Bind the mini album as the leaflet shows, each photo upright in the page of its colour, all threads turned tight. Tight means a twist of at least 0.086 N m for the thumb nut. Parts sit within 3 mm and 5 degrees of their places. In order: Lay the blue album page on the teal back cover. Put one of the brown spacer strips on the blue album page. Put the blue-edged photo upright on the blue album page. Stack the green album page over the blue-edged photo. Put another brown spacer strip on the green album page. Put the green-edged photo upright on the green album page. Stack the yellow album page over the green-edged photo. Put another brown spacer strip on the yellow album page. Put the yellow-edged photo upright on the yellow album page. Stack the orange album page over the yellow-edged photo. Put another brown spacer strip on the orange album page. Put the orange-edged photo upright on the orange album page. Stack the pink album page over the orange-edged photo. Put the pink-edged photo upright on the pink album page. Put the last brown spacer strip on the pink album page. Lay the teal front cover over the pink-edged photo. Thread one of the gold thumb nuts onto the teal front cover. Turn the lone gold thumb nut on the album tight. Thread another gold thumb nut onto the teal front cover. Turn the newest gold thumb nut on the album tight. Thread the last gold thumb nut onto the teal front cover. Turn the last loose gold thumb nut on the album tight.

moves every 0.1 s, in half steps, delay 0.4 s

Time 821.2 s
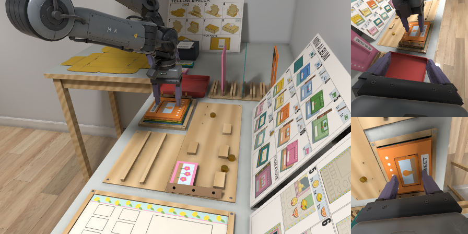C531 R490607450500600500403500522062e437521383 L487593498523555420409540502094e410513557

R541468526496436486462
R543466527496436486500
R543464527498436487500
R541464529497436489500
R541462529496438486500
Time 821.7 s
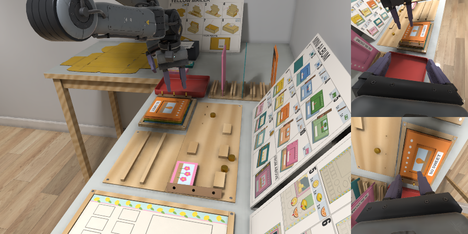C531 R499596456512599500405511471027e453522377 L487593498523555420409540502094e410513557

R541460529496438486500
R541462526498436487500
R540462528498436487500
R540462528496438486500
R540464530496438486500e518502519
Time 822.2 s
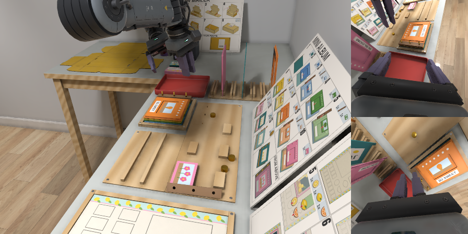C531 R511586464523597507441519421018e466521377 L488593498523555420409540502094e410513557

R540466530498436487500e517504523
R537470531497436489500e527500524
R540472528496438486500e538494521
R538476529496438486500
R537484528496436486500
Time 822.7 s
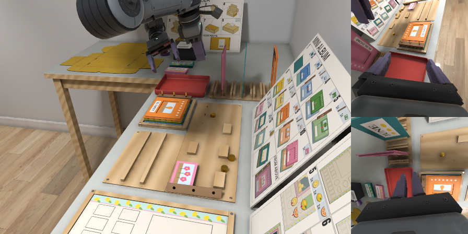C531 R522576472526594520500521402018e472521381 L487593498523555420409540502094e410513557

R537486528498436487500
R538490526497436489500e560478514
R534494528495436488500e558478517
R534498528496438486500e559474515
R535500526498438487500e555472517
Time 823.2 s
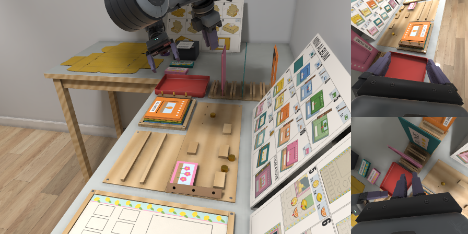C531 R532570480523592532559514420018e486518386 L488593498523555420409540502094e410513557

R531502522498446490500
R524502519498458490500
R512502511500476494500
R503500503
hold
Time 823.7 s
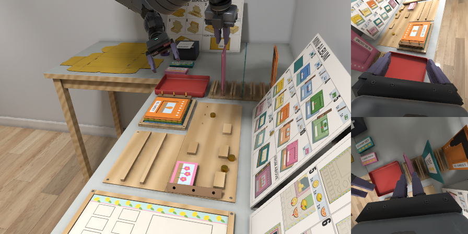C531 R542570488512591540595501469018e501511391 L488593498523555420409540502094e410513557

hold
hold
R499522499499502499500
R497544497498502496500
R496552499
R499544499
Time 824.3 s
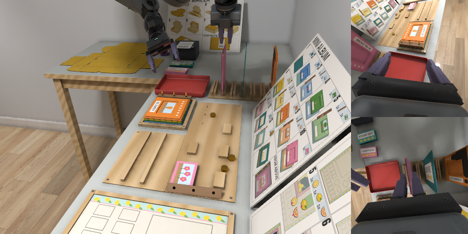C531 R543570489510591541597500476018e504509392 L487593498523555420409540502094e411513557

R501524499
hold
hold
R500500500500500500482
hold
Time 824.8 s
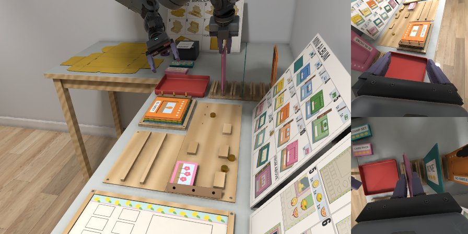C531 R543580489512591540597498475018e502510391 L487593498523555420409540502094e411513557

hold
hold
hold
R501500501
hold
hold
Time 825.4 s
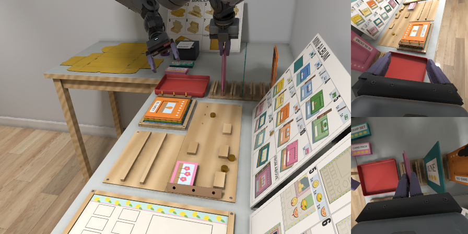C531 R543580488512591540597498475005e502510391 L487593498523555420409540502094e411513557

R500478497
R497458489503500497500e495502479
R489460455512500495500e476502430
R479474422522500493500e456494382
R472482402527500494500
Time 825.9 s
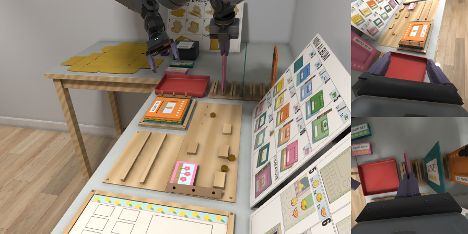C531 R543580488512591540597499475005e502510391 L487593498523555420409540502094e411513557

R472482402529500494500
R474482404529500491500
R472484402529500491500
R472484402528500493500e439436397
R474484404528500493500
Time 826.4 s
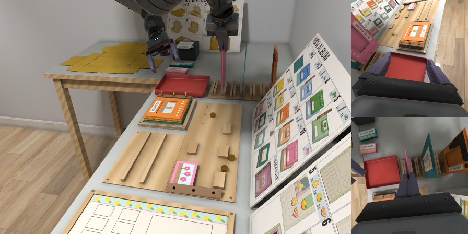C531 R538571471516582554597498474005e491506362 L487593498523555420409540502094e410513557

R470486414530504497500
R466488427530508503500
R465496458528512511500
R468504488525516520500
R468506503524518524500
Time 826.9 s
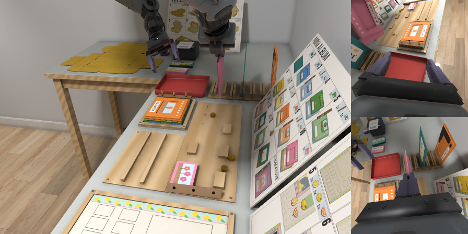C531 R530566443521562576596500473005e476489335 L488593498523555420409540502094e410513557

R466508502524520524500
R466508499522520523500
R467508500522518523500
R469510502522518523500
R469512502522518523500
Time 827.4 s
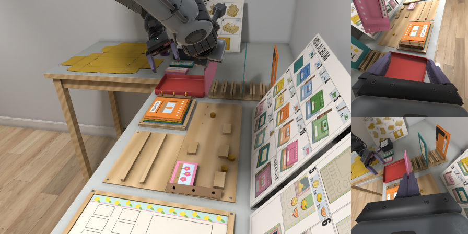C531 R522566437524547585590522463005e465487331 L488593498523555420409540502094e410513557

R467516500524518524500
R469516499524518524500e447524520
R469518499522518523500
R469520499522520523500
R469522499522520523500
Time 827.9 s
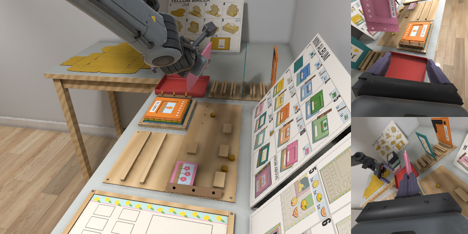C531 R512569437531533589573552456005e453492334 L487593498523555420409540502094e410513557

R469526499521518524500
R469528499522518523500
R469530499522518523500
R469532499524518524500
R470532497524518524500
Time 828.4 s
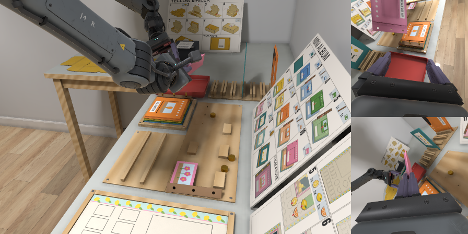C531 R504575437540523589552574458005e439498341 L487593498523555420409540502094e410513557

R470534497521518524500
R470536497521518524500
R470538497522518523500
R470540497522518523500
R472540499521518522500
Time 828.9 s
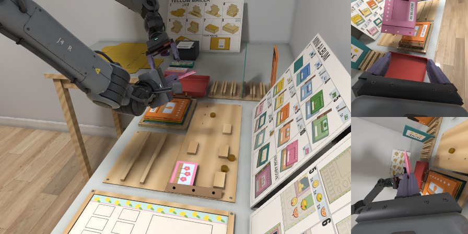C531 R496583436551514585527591469005e429504351 L488593498523555420409540502094e410513557

R474540499518516519500
R484536499511508512500
R496528499504502504500
R501520499
R500514500
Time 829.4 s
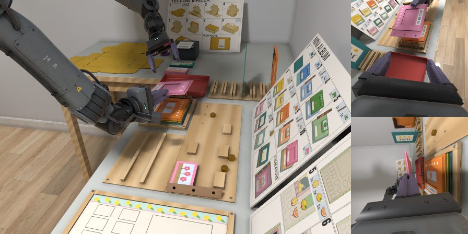C531 R487594435562510578502599486005e423509364 L487593498523555420409540502094e410513557

R500510500
R500506500
hold
hold
hold
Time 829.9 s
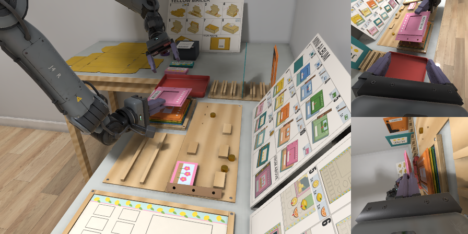C531 R486600435563509577498599490005e426513367 L487593498523555420409540502094e410513557

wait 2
R499504501499500501500
R497506503497500503500
R499510501
R499510499
R500506500
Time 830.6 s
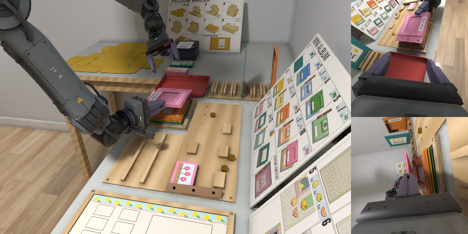C531 R486601435563509577498599490005e426513368 L487593498523555420409540502094e410513557

hold
hold
hold
R500500497
hold
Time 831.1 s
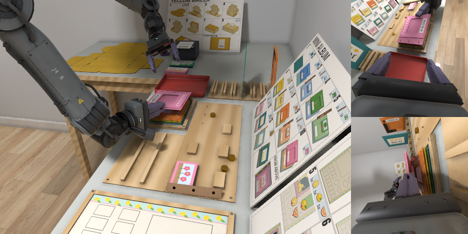C531 R486603435563511577497599489005e426513369 L488593498523555420409540502094e410513557

R498500496
hold
hold
hold
hold
R500504500496500502500
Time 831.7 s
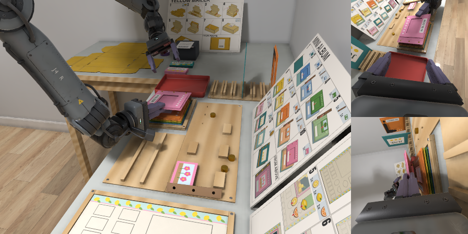C531 R485603435563511577497599489005e426513368 L488593498523555420409540502094e410513557

R500506503490500502521
hold
R500500500497500500500
hold
hold
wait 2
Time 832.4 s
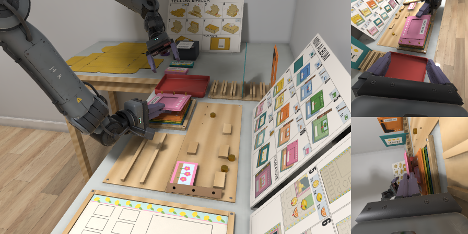C531 R485604435563515576496599484016e425513368 L487593498523555420409540502094e410513557

hold
R497500489
R493500475
R488494462
R488484457499498501540
R492472449491488498500
R499462448480478493500
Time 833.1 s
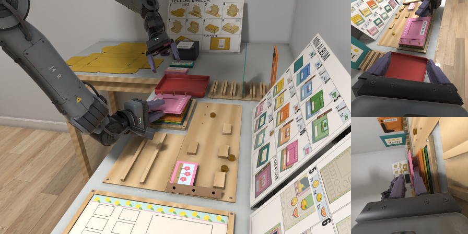C531 R485604433563515576496599484026e425512366 L488593498523555420409540502094e410513557

R507476450468468490500e527450419
R512498457461460489500e551458425
R516508458457456488500
R515508454455456487500
R513510453457456488500
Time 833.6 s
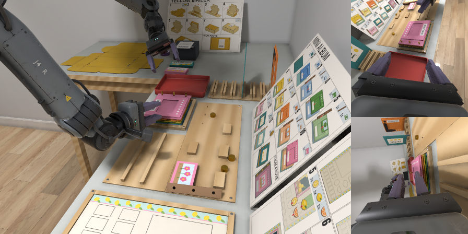C531 R483598421554522581501596473044e426502350 L487593498523555420409540502094e410513557

R513510453457456488500
R516508452458456487500
R516508450457456488500
R517510448457456488500
R516510447457456488500
